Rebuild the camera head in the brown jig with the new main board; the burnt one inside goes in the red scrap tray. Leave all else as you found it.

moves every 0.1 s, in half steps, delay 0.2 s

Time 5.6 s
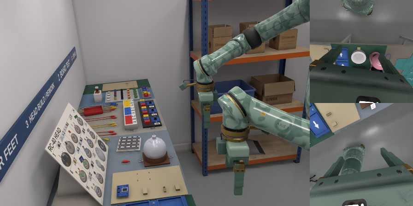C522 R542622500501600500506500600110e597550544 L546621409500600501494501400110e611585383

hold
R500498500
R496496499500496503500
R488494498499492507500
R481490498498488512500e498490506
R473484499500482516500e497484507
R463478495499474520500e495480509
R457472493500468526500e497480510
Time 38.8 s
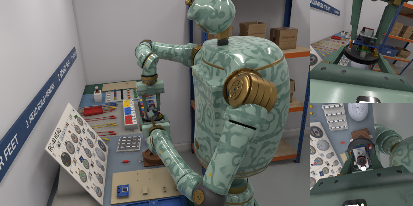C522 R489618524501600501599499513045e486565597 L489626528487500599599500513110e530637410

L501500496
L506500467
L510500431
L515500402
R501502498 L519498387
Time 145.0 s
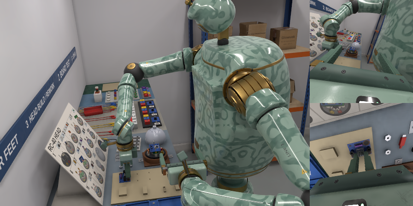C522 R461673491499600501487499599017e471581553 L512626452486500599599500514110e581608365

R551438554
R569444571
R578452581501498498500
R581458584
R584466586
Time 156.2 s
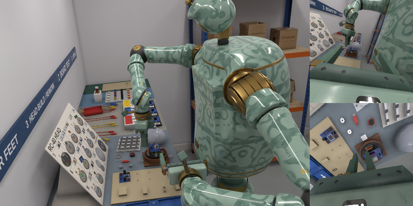C522 R474656510500600501542499591022e475570578 L512626452486500599599500514110e581608365

R439534407499606502500
R436544407500606503500
R446552420500592503500
R463556441499568502500
R478546467499540502500
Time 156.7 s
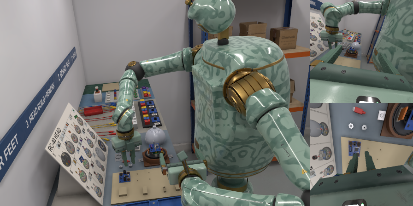C522 R460665489501600502595498531022e472585555 L512626452486500599599500514110e581608365

R489526488
hold
R499502502499500502500
hold
hold
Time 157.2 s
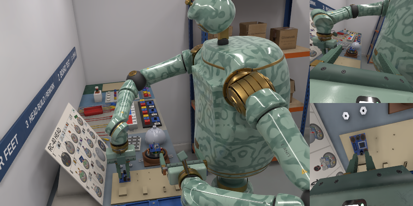C522 R458672484501600502599499513022e473591550 L512626452486500599599500514110e581608365

hold
R502504501
R502508504
R502512504
R502512501
R502510501
R502508501
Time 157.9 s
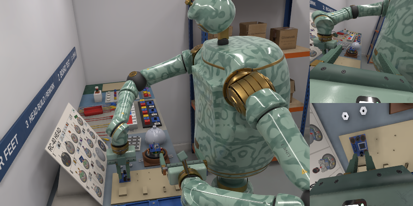C522 R458673485501600502599499513022e473592550 L512626452486500599599500514110e581608365

hold
R500502500502500501487
hold
hold
hold
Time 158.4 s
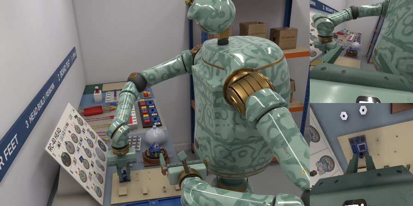C522 R458675485500600502599499513011e474593549 L512626452486500599599500514110e581608365

hold
R501494498500500500497
R503486503
R516462515
R530440532
R551430554
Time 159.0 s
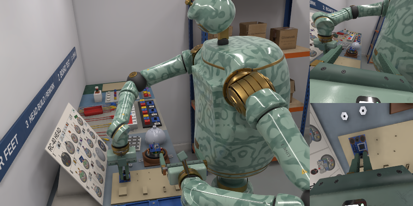C522 R459672486500600502599499513011e473590551 L512626452486500599599500514110e581608365

R569434571498500499500
R580444583
R583454588
R586464591
R583472588
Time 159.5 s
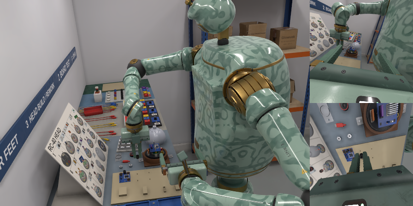C522 R476656504500600501599500514011e474580573 L512626452486500599599500514110e581608365

R565492569
R545510547
R522514523
hold
hold
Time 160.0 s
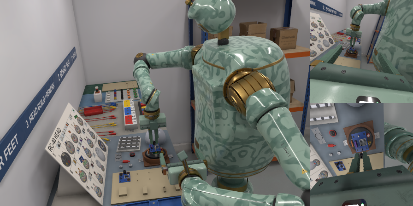C522 R490655519500600501599499513011e480579587 L512626452486500599599500514110e581608365

hold
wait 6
R500504500
R502510501
R502516501
R500516500
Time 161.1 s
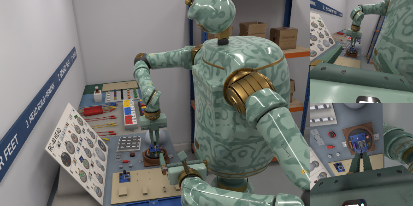C522 R490656519501600502599499513011e480579587 L512626452486500599599500514110e581608365

R500512500
R500506500
R502504501
hold
hold
R500502503
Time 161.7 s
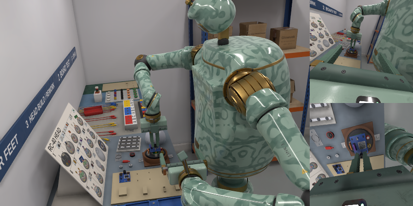C522 R490658519501600502599499513011e480581587 L512626452486500599599500514110e581608365

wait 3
R502498501
hold
R500500500
R500502500
hold
hold
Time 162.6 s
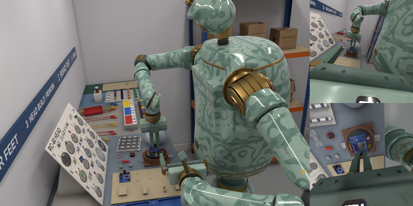C522 R490659519501600502599499513011e480581587 L512626452486500599599500514110e581608365

hold
R500510500
R502518501
R502516501
R500508500
R500504500
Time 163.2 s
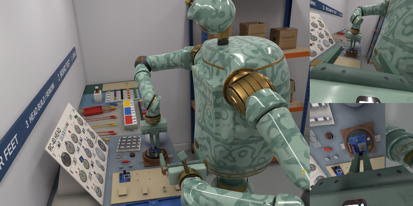C522 R490661519501600502599499513011e481583587 L512626452486500599599500514110e581608365

R500502500500500500511
hold
hold
hold
R501496498
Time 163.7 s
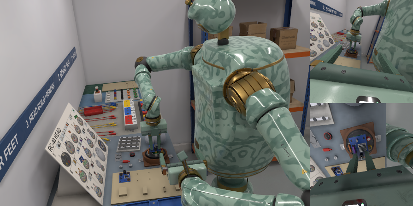C522 R490662519501600502599499513022e481583587 L512626452486500599599500514110e581608365

R501476498
R497458497
R480456486
R460468473
R433488456
R416508445
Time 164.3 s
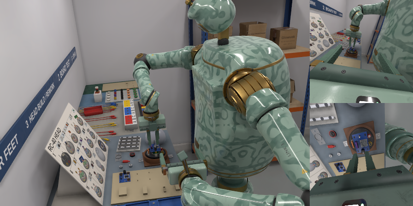C522 R486654516501600502599499513022e479578585 L512626452486500599599500514110e581608365

R411524441
R413536442
R418548446
R425556452
R447558467
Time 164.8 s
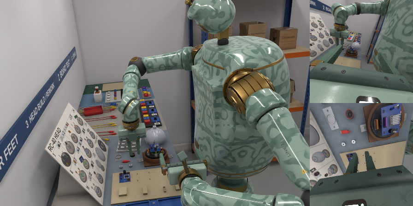C522 R464661502502600502599498513022e473582569 L512626452486500599599500514110e581608365

R470552483
R489536494
hold
R500504500
hold
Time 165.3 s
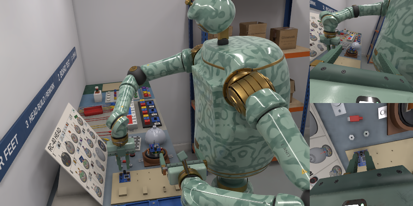C522 R456671497501600502599499513022e473588561 L512626452486500599599500514110e581608365

hold
hold
R501508498
R501518498
R501518498
R500512500
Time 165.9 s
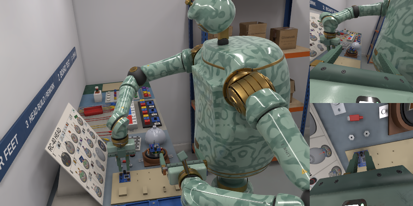C522 R456674497501600502599499513022e473590561 L512626452486500599599500514110e581608365

hold
R500502500502500501486
hold
hold
hold
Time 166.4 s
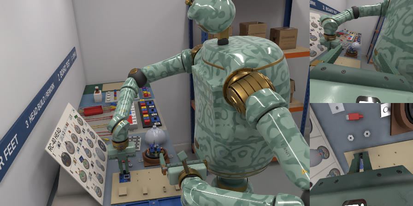C522 R456675497500600502599499513011e474591560 L512626452486500599599500514110e581608365

hold
R500494500
R503486503
R516462515
R530440532
R551432554e508462576
R570434572498500499500
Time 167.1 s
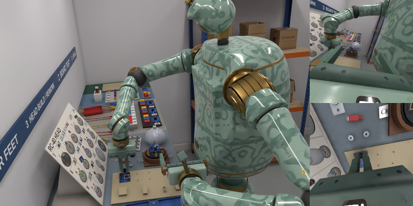C522 R459668500500600502599500513011e473586565 L512626452486500599599500514110e581608365

R581444584
R583452588
R586464591
R583474588
R565494569
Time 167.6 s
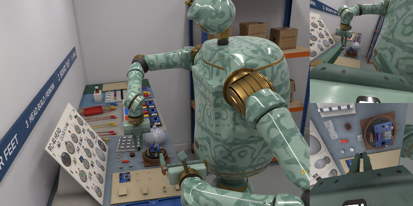C522 R476655518500600501599500513011e481578589 L512626452486500599599500514110e581608365

R545510547
R522514523
hold
R502500501
hold
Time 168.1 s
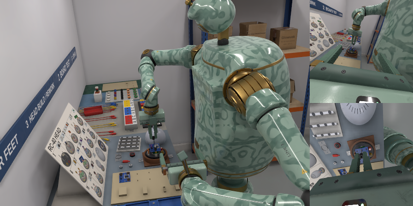C522 R488655531500600501599499513011e488577599 L512626452486500599599500514110e581608364

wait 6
R500502503
R500510503
R502518501
R500516500
R500512500
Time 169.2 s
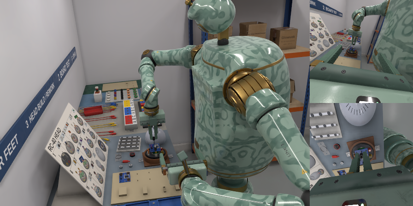C522 R488657531501600502599499513011e488578599 L512626452486500599599500514110e581608364

R500506500
R500504500
hold
hold
hold
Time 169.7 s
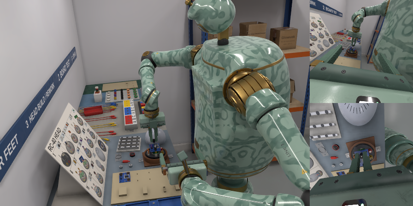C522 R488659531501600502599499513011e488580599 L512626452486500599599500514110e581608364

R500508500
R500518500
R500516500
R502510501497500500500
hold
R502502501500500500511
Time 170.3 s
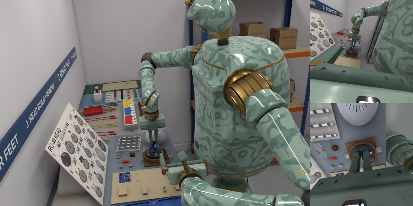C522 R488662531501600501599499513011e488581599 L512626452486500599599500514110e581608364

hold
hold
R500498500
R500494500
R501476498
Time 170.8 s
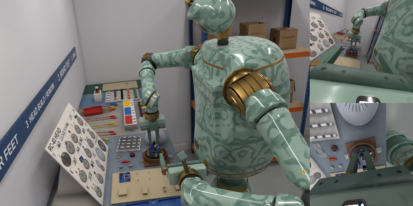C522 R488662531501600501599499513022e488581599 L512626452486500599599500514110e581608364

R496458499500500500519
R470460499
R442474499
R413496499
R393514501
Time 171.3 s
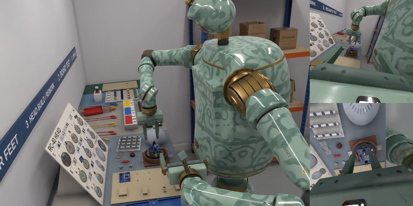C522 R482655531501600501599499513041e488577599 L512626452486500599599500514110e581608364

R389530503
R391540501
R396550501
R403558502
R431560503
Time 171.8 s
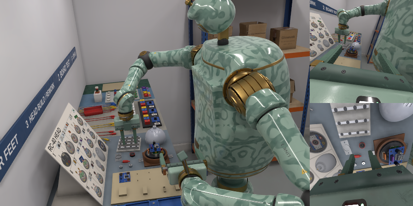C522 R455663531502600501599498513041e483580591 L512626452486500599599500514110e581608364

R460556501
R484536500
R496516499
R500504500
R502502501502500501500
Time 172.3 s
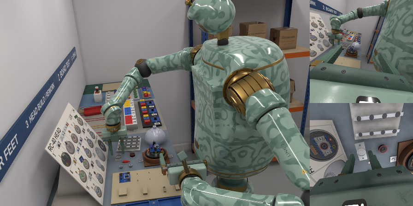C522 R444674531501600501599499513041e480586585 L512626452486500599599500514110e581608364

R502500501
hold
hold
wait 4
R502514501
R502526504
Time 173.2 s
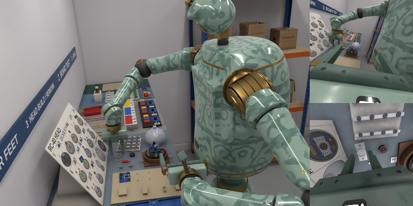C522 R445674531501600502599499513041e480586585 L512626452486500599599500514110e581608364

R502524504
R502512501
R500504500
R500502500500500500481
hold
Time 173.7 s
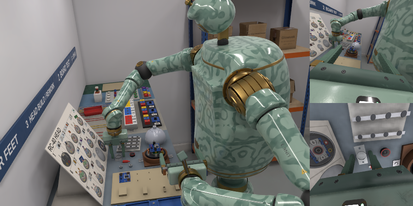C522 R445678532501600502599499513041e480588584 L512626452486500599599500514110e581608364

hold
hold
R500496500
R500484500
R504468498500500500504
R521448496
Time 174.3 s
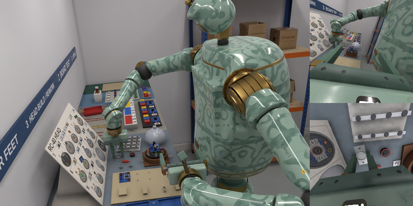C522 R445677532501600502599499513029e480588584 L512626452486500599599500514110e581608364

R542436493
R570434490
R594438486
R611444484
R616452484
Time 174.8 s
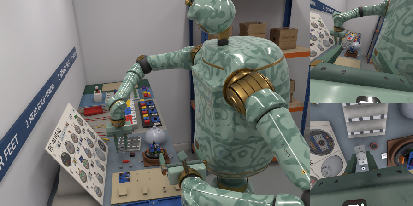C522 R455664530500600502599500513029e483580591 L512626452486500599599500514110e581608365

R619464483
R615476482
R589496485
R559512491
R528512497
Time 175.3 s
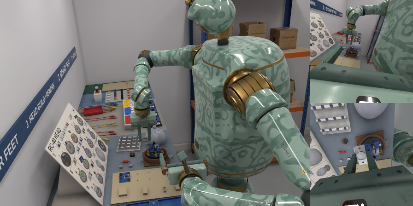C522 R484654526500600502599500513029e484578594 L512626452486500599599500514110e581608365

R511506499
Re497494497
hold
R500498500499500502500
hold
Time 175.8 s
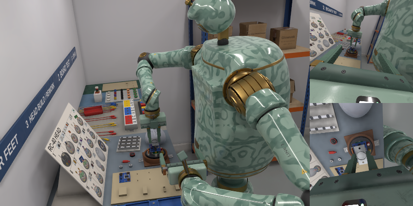C522 R489656525501600502599499513029e484579593 L512626452486500599599500514110e581608364

hold
R500500500
hold
hold
R500502500
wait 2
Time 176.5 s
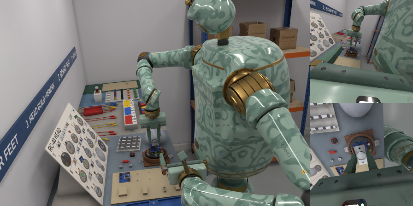C522 R489656525500600501599499513029e484579593 L512626452486500599599500514110e581608364

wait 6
R499500502
hold
R499508502
R500516500
R500516500
R500510500
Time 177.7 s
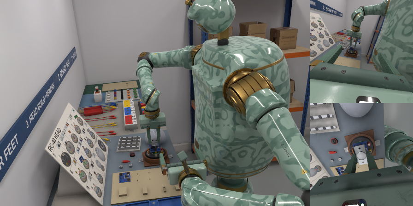C522 R489658525500600501599499513029e484580593 L512626452486500599599500514110e581608364

hold
R502502501
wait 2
R503502500
hold
R504502498
hold
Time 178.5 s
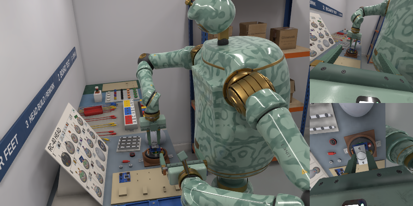C522 R489659525500600501599500513029e484581593 L512626452486500599599500514110e581608364

hold
hold
R500500500
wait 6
R502498501
hold
hold
R500500500
R500500500502498501512
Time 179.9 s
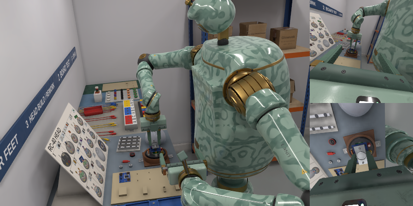C522 R489660525500600501599500513029e484581593 L512626452486500599599500514110e581608364

hold
R500498500500500500500
hold
R500498500
R500486500
R497474497500498500483
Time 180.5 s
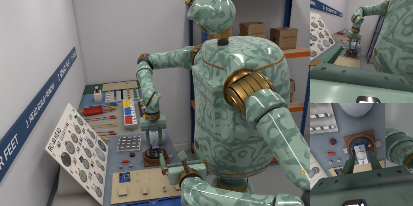C522 R489660525500600502599500514041e484581593 L512626452486500599599500514110e581608364

R476470485500490500500
R449478474500482500500
R422504460501472498500
R407532453501466498500
R407558453500466500500
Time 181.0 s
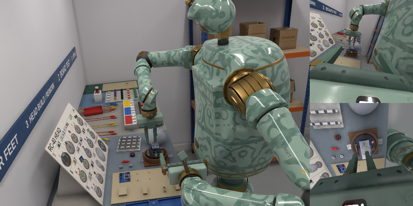C522 R482655521500600502597500522024e480577588 L512626452486500599599500514110e581608364

R416572460499470502500
R442574473499480502500
R467566486499488502500
R488542496
R497518500
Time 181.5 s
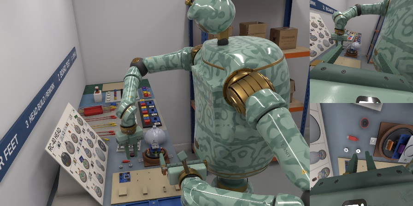C522 R462670511501600502589499545024e475585574 L512626452486500599599500514110e581608364

R500504500
hold
hold
hold
R502508501
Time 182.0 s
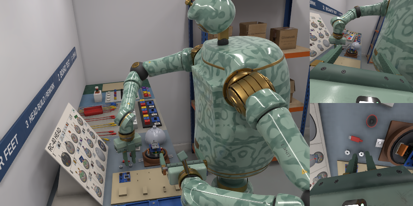C522 R461674511500600501588499547024e476586574 L512626452486500599599500514110e581608364

R502516501500498500500
R502518501
R500512500
hold
R500500500500500500486
hold
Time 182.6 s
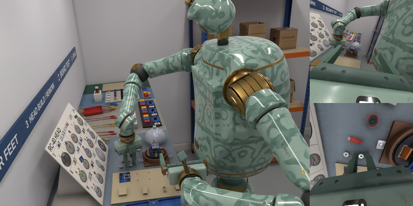C522 R461678511500600502588499548024e476588573 L512626452486500599599500514110e581608364

hold
hold
R500498500
R500486500
R503470500500498500500
R513452503500482500500
